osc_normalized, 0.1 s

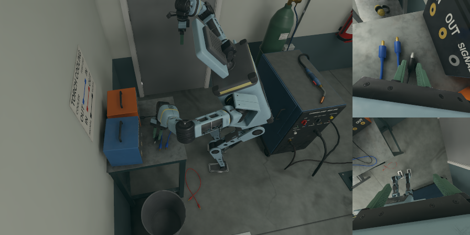R 390 -250 1235, 0 0 -100, 0 -100 0, 110. L 541 273 847, 20 54 -82, 94 -34 1, 27. Base. Camera 385 1009 2049, 2 -60 -80, -100 -3 -1

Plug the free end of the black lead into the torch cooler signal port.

[0.000, 0.000, 0.000, 0.000, 0.000, 0.000, -1.00, 0.004, 0.011, -0.020, 0.000, 0.000, 0.000, 0.52, 0.000, 0.000, 0.000]
